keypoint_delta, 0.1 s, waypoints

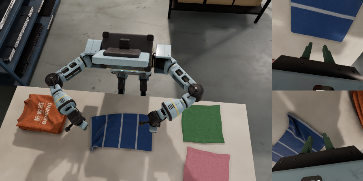R -417 1470 466, 1 100 0, -84 1 55, 36. L 78 1479 456, -1 100 -1, 11 1 99, 36. Base. Camera 2418, -2 89 46, 100 3 0

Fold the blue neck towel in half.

R515509556492500487510500508 L499508558500498504500500504 B500500500
